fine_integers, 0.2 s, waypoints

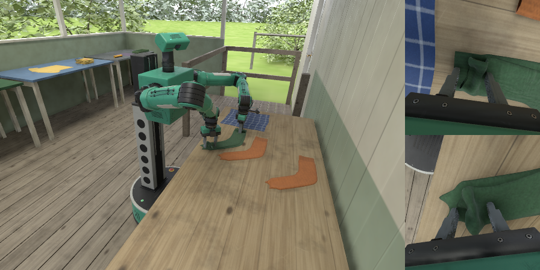R 385 -97 817, 1 0 -100, 76 65 1, 52. L 496 188 818, -1 0 -100, 9 -100 0, 47. Base. Camera 796 -1178 1493, -35 81 -47, 91 41 3
38510,-9681,81707,13159,28486,61,5228,49582,18802,81792,-31356,-1473,182,4661,0,0,0

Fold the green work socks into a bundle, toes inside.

38466,-9669,81272,13155,28490,50,5229,49561,18740,81588,-31350,-1461,166,5143,0,5,-1
